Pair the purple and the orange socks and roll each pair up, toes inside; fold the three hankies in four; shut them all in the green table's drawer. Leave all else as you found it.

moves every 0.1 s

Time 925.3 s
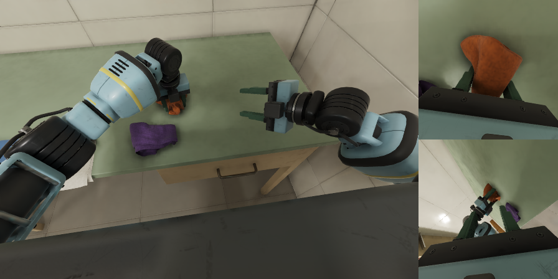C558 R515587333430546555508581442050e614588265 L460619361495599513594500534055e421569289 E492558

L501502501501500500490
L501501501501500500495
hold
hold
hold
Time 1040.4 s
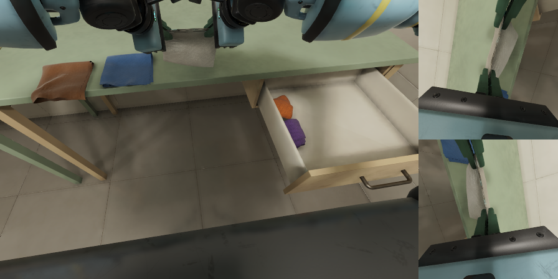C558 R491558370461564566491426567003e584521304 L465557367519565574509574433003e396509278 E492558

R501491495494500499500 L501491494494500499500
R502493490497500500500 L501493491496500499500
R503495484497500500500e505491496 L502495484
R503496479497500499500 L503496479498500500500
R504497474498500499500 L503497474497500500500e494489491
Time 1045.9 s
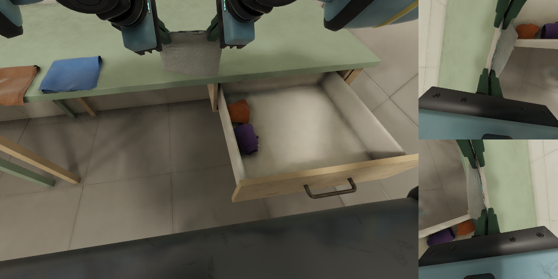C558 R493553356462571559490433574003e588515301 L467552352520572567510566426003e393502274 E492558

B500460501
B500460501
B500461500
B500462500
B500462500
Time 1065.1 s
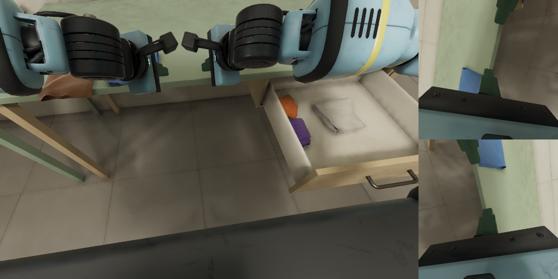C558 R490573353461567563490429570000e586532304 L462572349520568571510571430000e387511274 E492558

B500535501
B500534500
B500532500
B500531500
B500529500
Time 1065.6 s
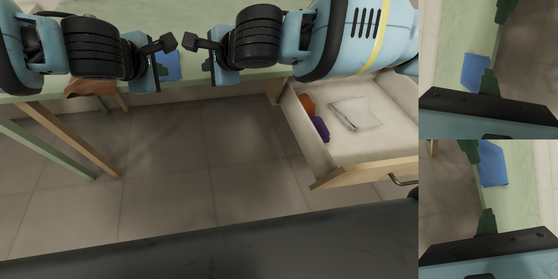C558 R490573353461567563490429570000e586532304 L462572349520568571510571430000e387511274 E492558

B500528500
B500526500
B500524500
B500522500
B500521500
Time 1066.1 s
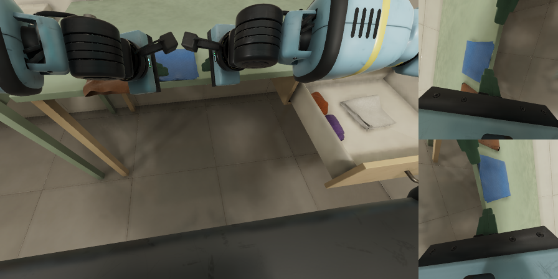C558 R490573353461567563490429570000e586532304 L462572349520568571510571430000e387511274 E492558

B500519500
B500516500
B500513500
B500511500
B500509500
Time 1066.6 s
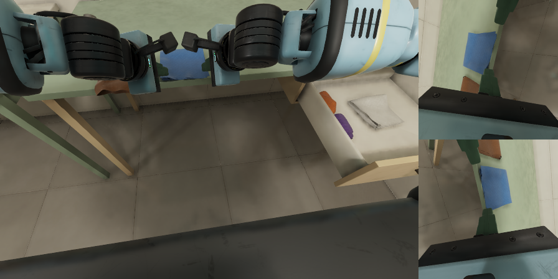C558 R490573353461567563490429570000e586532304 L462572349520568571510571430000e387511274 E492558

B500507500
B500505500
hold
hold
hold
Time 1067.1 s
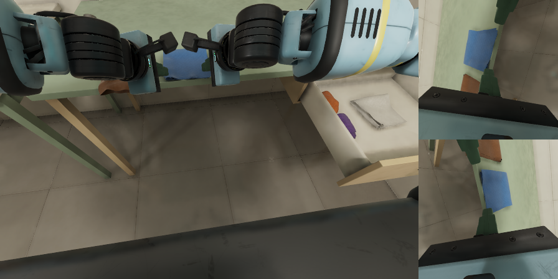C558 R490573353461567563490429570000e587532304 L462572349520568571510571430000e387511274 E492558

R496507519500499501500 L498506519500501499500
R491513537 L495513538
R489517544499498501500 L494517544500502499500
R490515540499498502500 L495514540501502499500e513511511
R492513533500498502500 L496512534501502498500
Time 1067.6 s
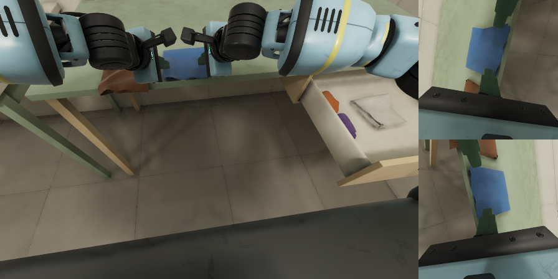C558 R486580370459567561490430570000e580537307 L460578366523567570510570430000e392517279 E492558

R494512526 L497512528
R495512521500499501500e487504503 L497513523
R496512518 L498512520
R498511516 L499511517
R497511514 L499511515
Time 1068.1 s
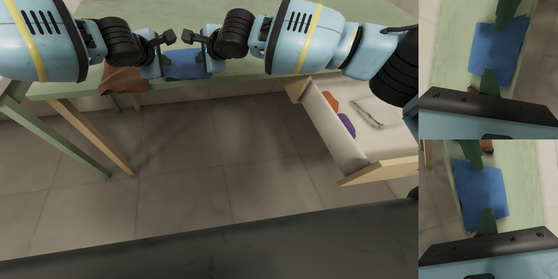C558 R484586381457566561490429570000e573540308 L458585378524567570510570430000e398523284 E492558

R498510512 L499510513
R498510509 L499510511
R499509507 L500509508
R500508505 L500508506
R499505502 L501505503
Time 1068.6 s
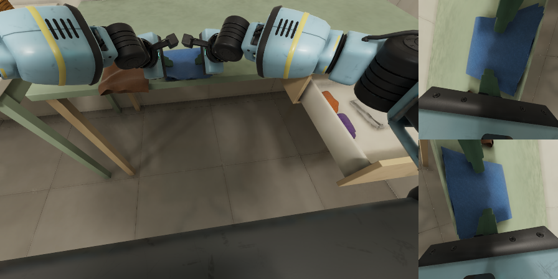C558 R483591386457566561490429570000e569543309 L458590383524567570510571430000e402528286 E492558

hold
hold
hold
L499500500
hold
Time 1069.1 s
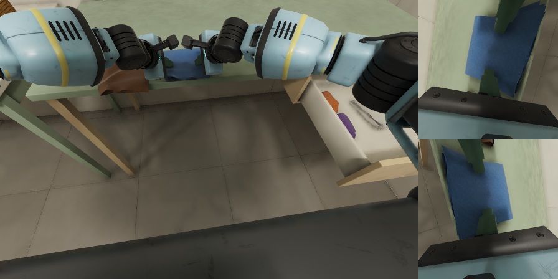C558 R483592386457566561490429570000e569544309 L458591384524567571510571430000e402528286 E492558

L500501500
R500500501 L501501501
hold
R500501500 L500501501
L500501501
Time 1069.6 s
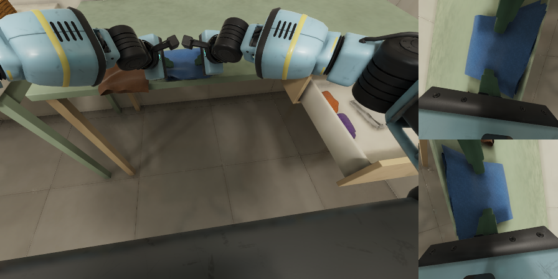C558 R483592386457566561490429570000e569544309 L458591384524567571510571430000e403528287 E492558

hold
L501500501
L500501501
L500501501
R499500501
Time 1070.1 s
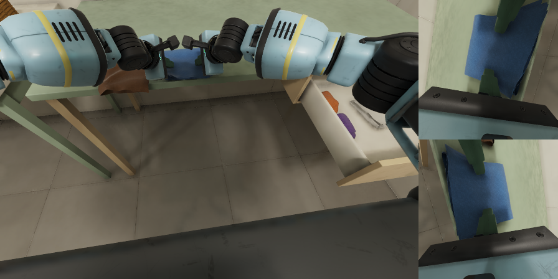C558 R483592386457566561490429570000e569544309 L458592385524567571510571430000e403529287 E492558

hold
R500500500
hold
hold
R500501500 L500501500
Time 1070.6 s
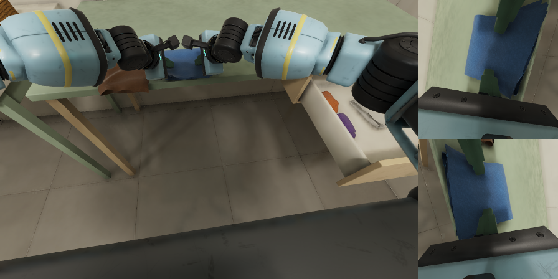C558 R483592387457566561490429570000e568544309 L458592385524567571510571430000e403529287 E492558

R500502500 L500502500
R500503500 L500503500
R500500500 L500500500
hold
hold
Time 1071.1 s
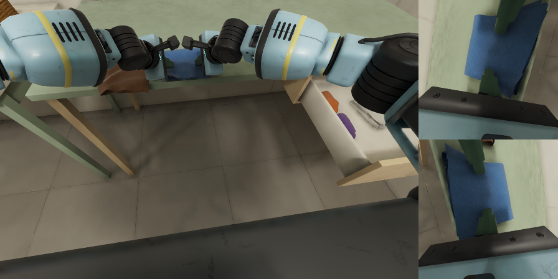C558 R483592386457566561490429570000e568544309 L458592385524567571510571430000e403529287 E492558

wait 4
R499501500 L500501500
L500502500
R500502500
R500500500 L500500500
hold
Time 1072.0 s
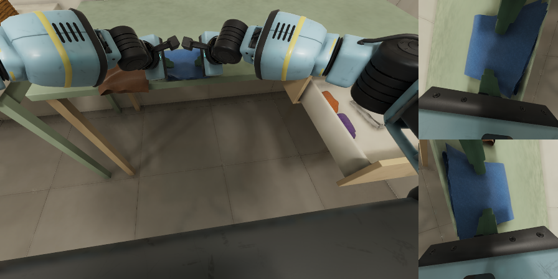C558 R483593386457566561490429570000e568544309 L458592385524567571510571430000e403529287 E492558

hold
R500500500
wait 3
L500501500
R501502501 L500502500
hold
R500502500 L500503500
R500500500 L500500500
hold
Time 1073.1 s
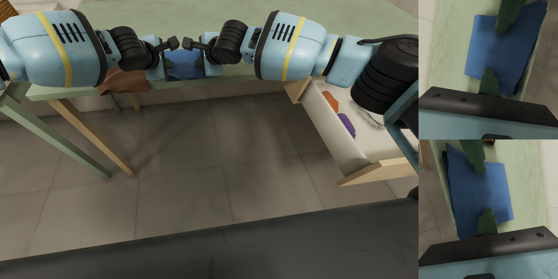C558 R483593387457566561490429570000e568545309 L458592385524567571510571430000e403529287 E492558

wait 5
R500501500 L500501500
hold
hold
R500501500
hold
hold
R500501498 L500501499
R500501497 L501501496
R501501496 L501501495
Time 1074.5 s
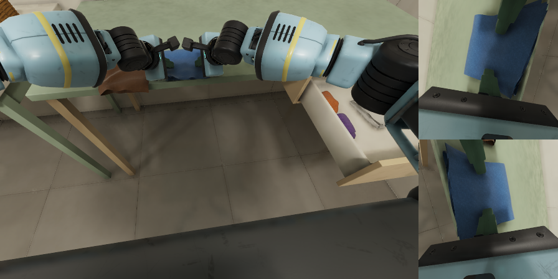C558 R483593386457566561490429570000e569545309 L458592384524567571510571430000e403529287 E492558

R501501496 L501501495
R501501496 L500501495
R500501496 L500501495
hold
hold
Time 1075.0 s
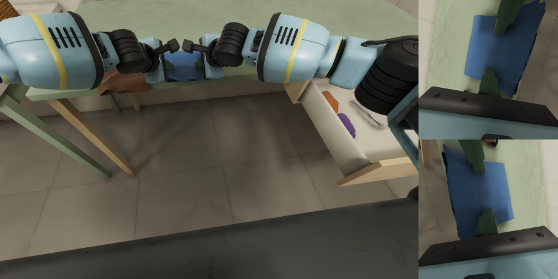C558 R483593384457566561490429570000e570545309 L459592382524566571510571430000e401529286 E492558

hold
R501501497 L501501496
R501501494 L501501493
R501501493 L501501491
R501502493 L501501492
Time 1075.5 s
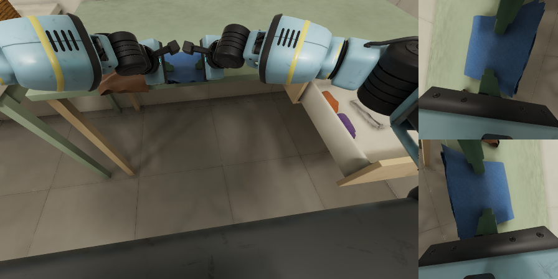C558 R483593382457566561490429570000e572545308 L459592379524566571510571430000e399528285 E492558

R501502493 L501501492
R501502493 L501501492
R501502493 L501501492
R501502494 L501502492
R501502496
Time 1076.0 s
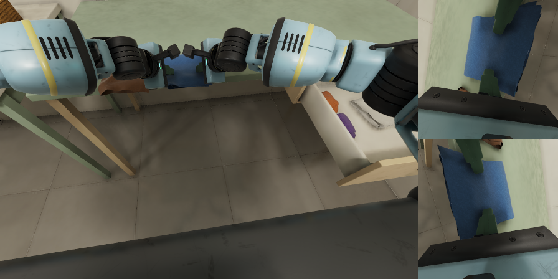C558 R484593379457566561490429570000e574545308 L460592375524566571510571430000e397528284 E492558

L501501498
hold
hold
R501494499500500500500 L500494499501501500500
R501486499501500500500 L500487498
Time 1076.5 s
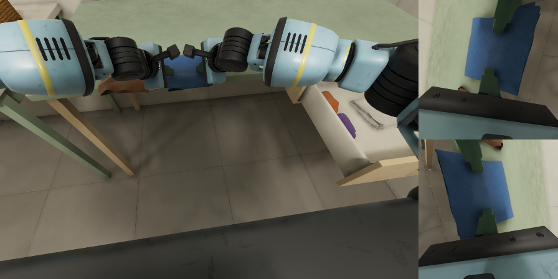C558 R484592378457566561490429569000e575545308 L460590374525566571509571431000e396528283 E492558

R501483498502500500500 L500483497502500500500
R501487495502501500510 L500487495503500500510
R502491492506501500500 L499492492506500501500e491499495
R502493488510500501518 L501495487509500502520e488505494
R504495482512500502500 L502496481511499502500e485512493
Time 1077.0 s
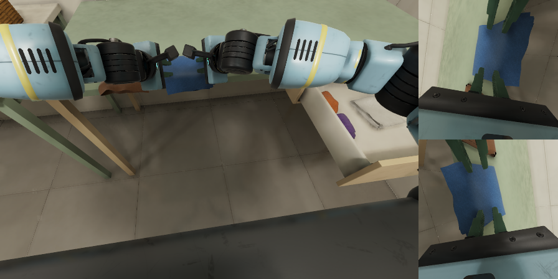C558 R485586373457558569491421561020e579544307 L460585369523558578508579439020e392527281 E492558

R504496478512501502510 L503496478512499501510e485515493
R504497477511501501500 L502496477512499502500e486517493
R504497478512501501511 L502497478512500502513e489517494
R505502481514501502500 L502503480513499502500
R505509483515501502511 L501508483515499502513
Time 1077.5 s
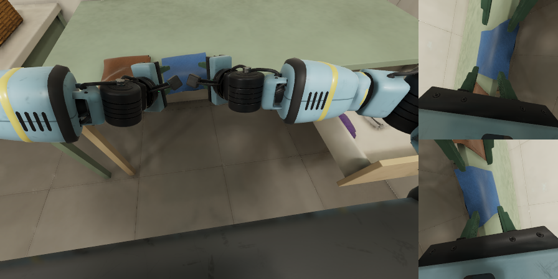C558 R488586361456540581494409541048e586552303 L461584358520539590506591459050e385536278 E492558

R504513487516501502500e505527491 L501513487516499503500
R503515491516501502500e501527491 L500515490516499503503
R501515495512501502500e499523493 L501516495512499502500
R500514500508501501503 L501514500507499501503
R499511505506501501500 L501511503505499501500
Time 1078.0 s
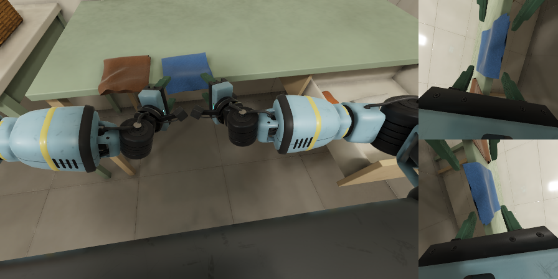C558 R489593358457520588497402521055e587565299 L461592354517520596503598479062e385550277 E492558

R499510507504501501500 L501510504505499501500
R500506505502501500500 L501507503
hold
hold
hold
R499501501501500500505 L500502501
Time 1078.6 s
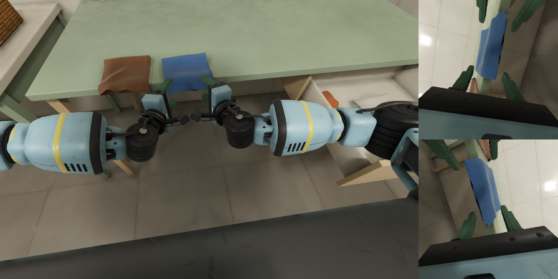C558 R489596360458518589497402518055e585568299 L462594355516517597502598483062e387554277 E492558

R498502503 L500503503
R498503504 L500504503
R498502504 L500504503500499500500
R498502504 L500504504
R498502505500500501500 L500502505
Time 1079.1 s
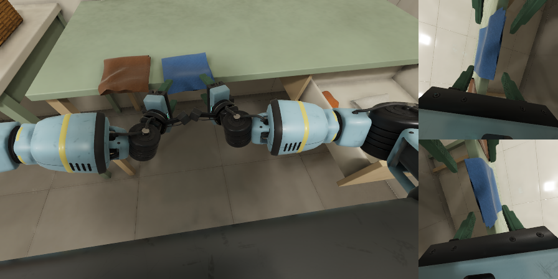C558 R487597362458517589497402517060e584569299 L462596357515517597503598482062e388555277 E492558

R499501506 L500501505
R499500506 L500500505
R499500505 L499500506
R498500505 L499500506e502496502
R499500505 L499500506
